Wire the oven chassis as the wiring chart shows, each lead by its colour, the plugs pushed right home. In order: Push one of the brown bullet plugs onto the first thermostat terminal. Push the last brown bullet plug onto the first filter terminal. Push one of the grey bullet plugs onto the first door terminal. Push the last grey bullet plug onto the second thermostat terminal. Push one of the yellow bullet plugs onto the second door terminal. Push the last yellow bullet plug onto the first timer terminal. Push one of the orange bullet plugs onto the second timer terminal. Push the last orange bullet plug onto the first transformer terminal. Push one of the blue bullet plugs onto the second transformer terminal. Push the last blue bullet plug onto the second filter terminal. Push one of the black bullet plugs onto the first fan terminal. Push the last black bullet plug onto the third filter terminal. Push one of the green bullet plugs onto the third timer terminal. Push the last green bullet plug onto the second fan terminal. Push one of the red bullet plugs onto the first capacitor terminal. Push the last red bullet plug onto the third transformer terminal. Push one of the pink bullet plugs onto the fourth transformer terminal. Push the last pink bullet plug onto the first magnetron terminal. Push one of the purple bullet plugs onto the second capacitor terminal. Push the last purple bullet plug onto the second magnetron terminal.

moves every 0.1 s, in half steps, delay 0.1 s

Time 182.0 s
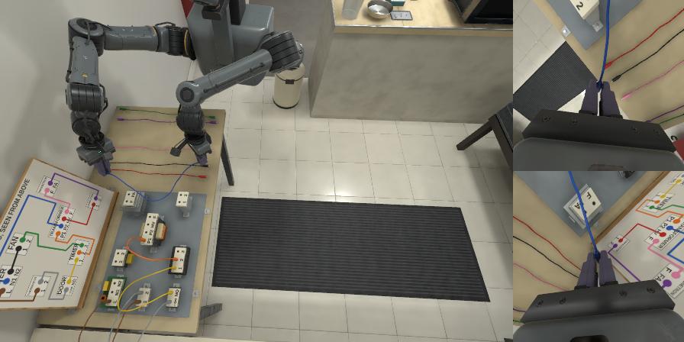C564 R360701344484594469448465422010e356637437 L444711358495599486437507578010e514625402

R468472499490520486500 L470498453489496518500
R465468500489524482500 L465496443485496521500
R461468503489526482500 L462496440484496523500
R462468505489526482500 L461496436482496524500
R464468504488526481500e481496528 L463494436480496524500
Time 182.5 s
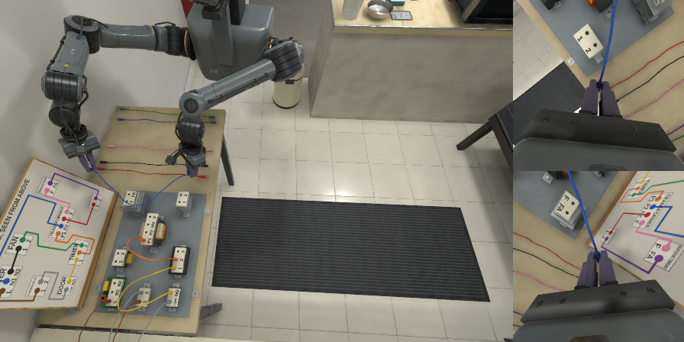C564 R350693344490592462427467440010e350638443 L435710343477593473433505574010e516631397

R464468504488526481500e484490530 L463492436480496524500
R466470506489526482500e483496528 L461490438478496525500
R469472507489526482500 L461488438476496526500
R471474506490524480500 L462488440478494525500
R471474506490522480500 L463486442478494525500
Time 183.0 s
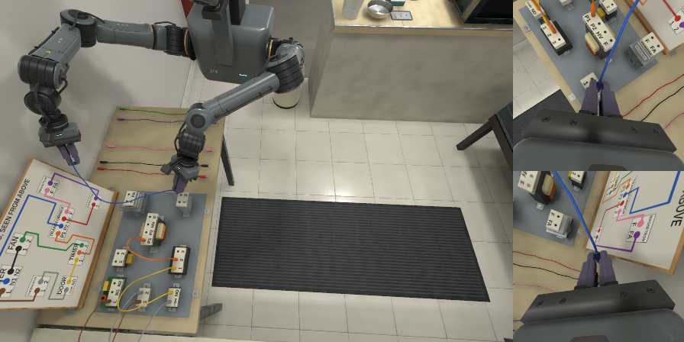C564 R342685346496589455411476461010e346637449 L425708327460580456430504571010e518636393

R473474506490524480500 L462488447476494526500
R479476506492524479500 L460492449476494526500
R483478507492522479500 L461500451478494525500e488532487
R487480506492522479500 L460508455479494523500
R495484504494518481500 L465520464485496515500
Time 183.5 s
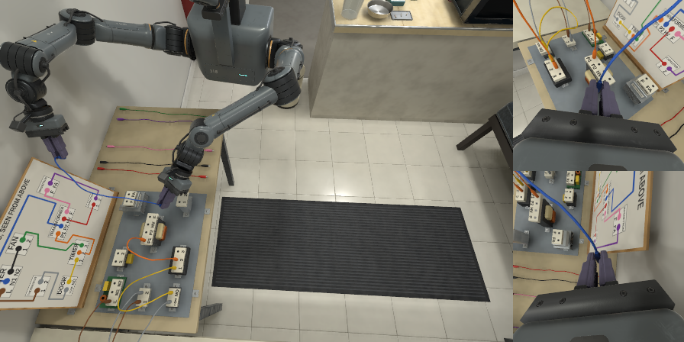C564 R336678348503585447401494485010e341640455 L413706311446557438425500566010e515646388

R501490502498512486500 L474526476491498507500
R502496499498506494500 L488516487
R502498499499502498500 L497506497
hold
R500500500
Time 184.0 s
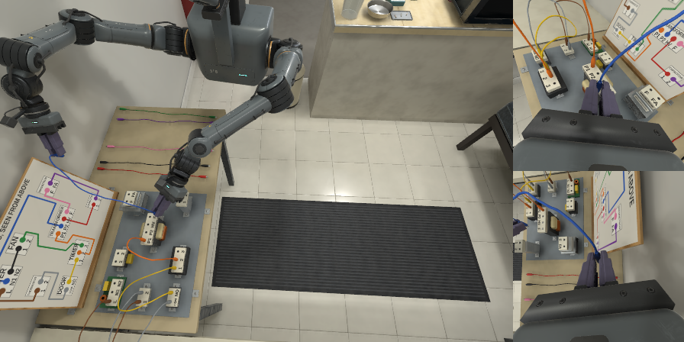C564 R336676348505584446400500491010e340641456 L410710308445553435424501565010e512651387

hold
hold
L484504482
L469510463
L461512457501500502500
L463510459
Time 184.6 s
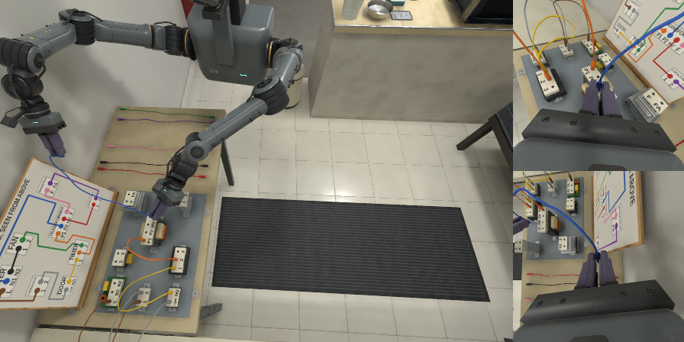C564 R336677348505584446400500491010e340641455 L407711304445553435424501565010e507654388

L471514465
L478516473
L487514485
L494512493
L499512496
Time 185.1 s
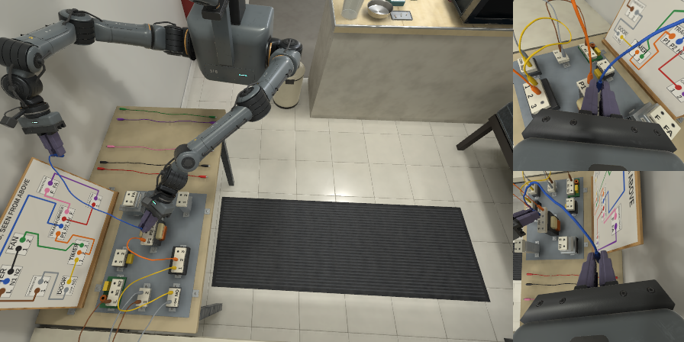C564 R336676348505584446400500491010e340641455 L399715296445552435424500565010e494665390

L500514500
L501518502
L503526503
L503524503e505518494
hold
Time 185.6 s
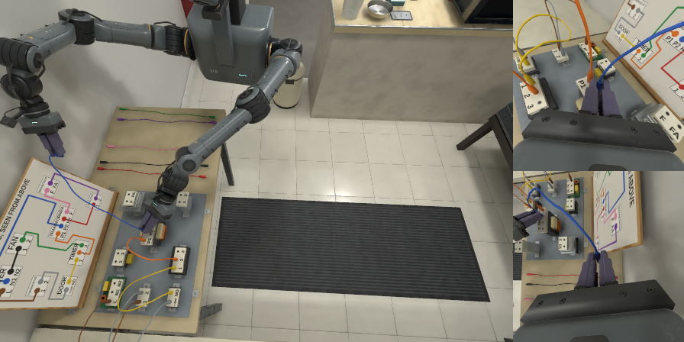C564 R336676348505584446400500491010e340640456 L399717295444551435424500565010e494667389

hold
hold
L504528507
L505536509
L505536509
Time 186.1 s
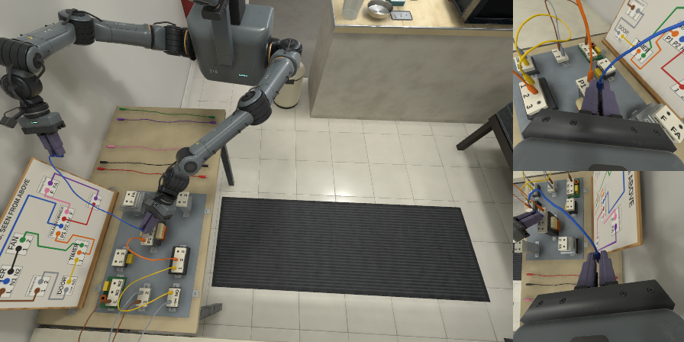C564 R336676348505584446400500491010e340641456 L399718295444550434424500565010e496668388

L505536511
hold
L505534511
L504522507
L501510502
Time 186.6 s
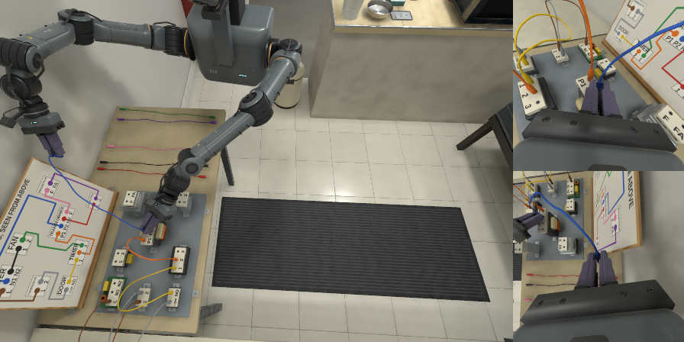C564 R336676347505584446400500491010e340641456 L399719295443549434424500565010e496668388

L500504500
L500498500
hold
L500498500
hold
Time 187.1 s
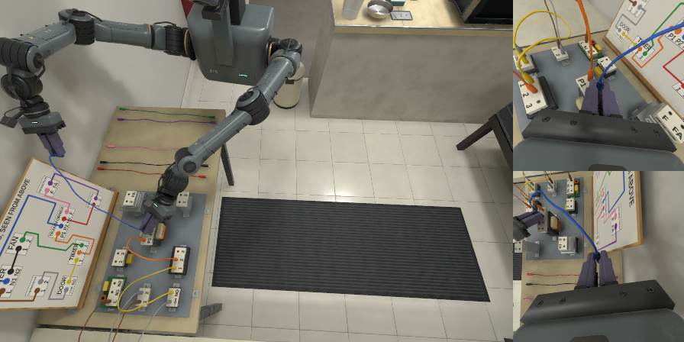C564 R336676348505584446400500491010e340641455 L399719295445552435424500565010e494669389

hold
L500500500
L500502500500500500513
hold
hold
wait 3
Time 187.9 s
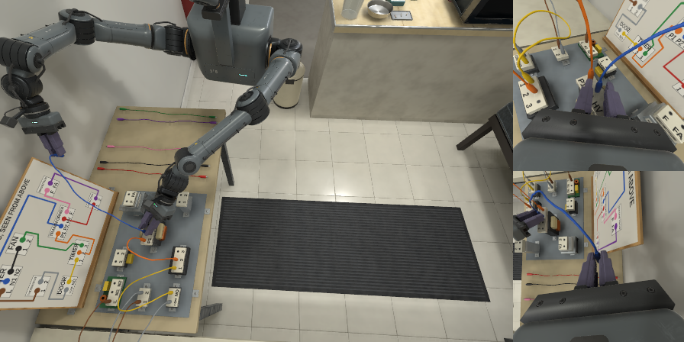C564 R336676348505584446400500491010e340641456 L399719295445552435424500565023e493669389

hold
L506492507
L512480513
L521466523
L528458533
L537450543
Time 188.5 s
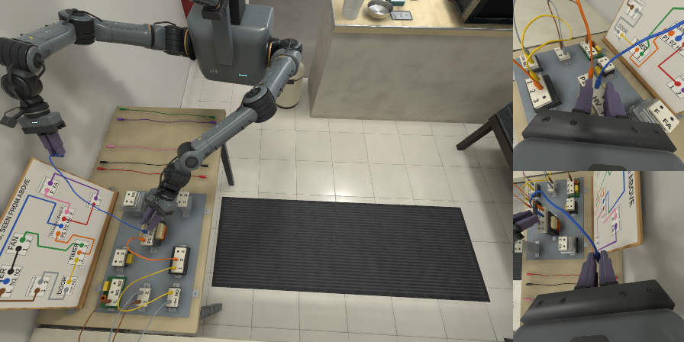C564 R336676348505584446400500491010e340641456 L403712300445552435424500565023e503660387

L544448552
L547446555
R505504496 L545448554e563440511
R530516473500500494500 L536450544501500498500
R558530448500500485500 L525454530505500494500
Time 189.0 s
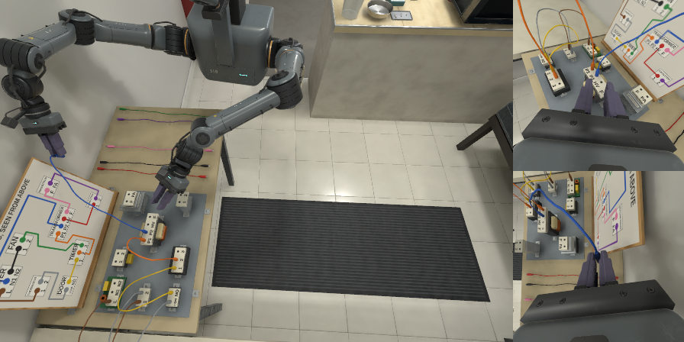C564 R339678346507584446400502491010e341641454 L415698315445552435424500565023e521644389

R572538438501500483500 L518470518508498491500
R572542440501500483500 L510484514509496489500
R571546444499498484500 L504498513511494488500
R570548448500498485500 L503508510513492486500
R570550448501498487500 L503514503514490483500
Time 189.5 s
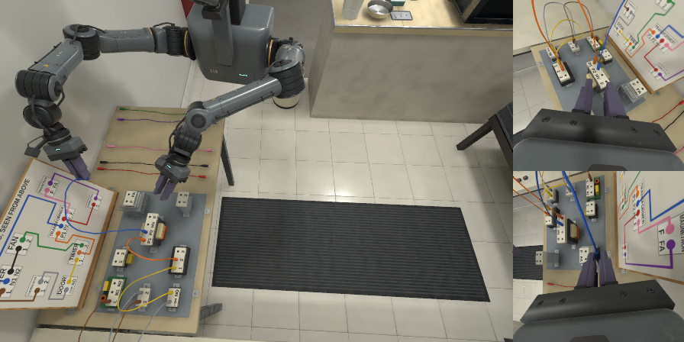C564 R356689331519583447402517491010e346645442 L418694318452562438422502562023e520639391

R570552448499496488500 L501516502514488483500
R567556450497496488500 L501514504516484485500
R560558454496496493500 L504508507516482485500
R545550462495496497500 L506500507513484488500
R532534472494498500500 L507494504510486493500
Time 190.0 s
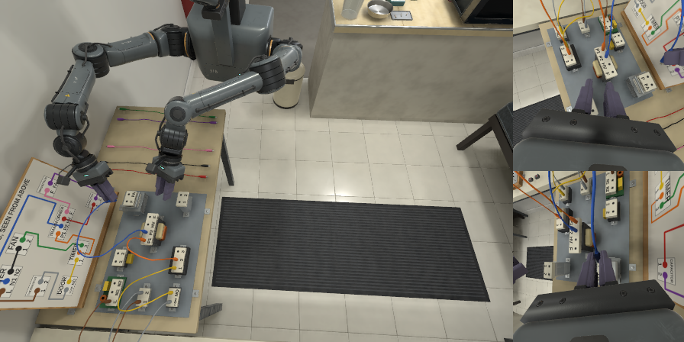C564 R375705316529579446404525486010e353655429 L419697320472577443414506551023e503638396

R515518485 L505496503
hold
R500500500
hold
hold
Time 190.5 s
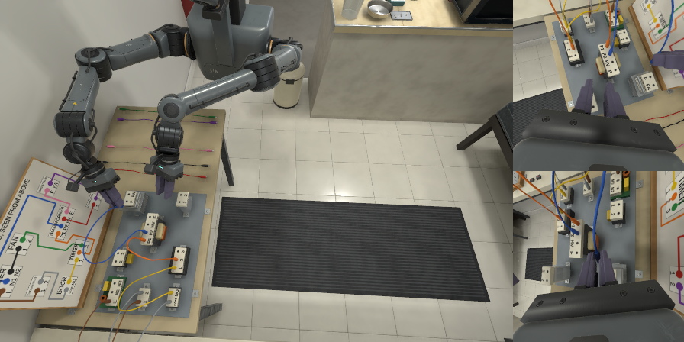C564 R377707314528578445404525486010e353657428 L419696320474579444412506548023e501638397

hold
hold
hold
R496500501
R494500502 B500500502
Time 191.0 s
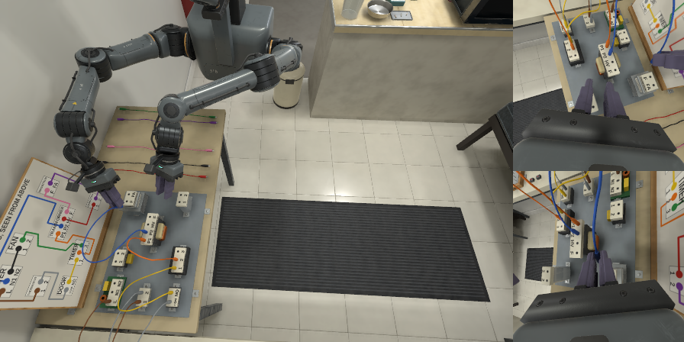C564 R377707314528578445404525486010e353657428 L419696320474579444412506548023e501638397

R491500505 B500500503
R488500508500502500500 B500500505
R484500509 B500500507
R482500509500504500500 B500500508
R476500513e484494519 B500500509
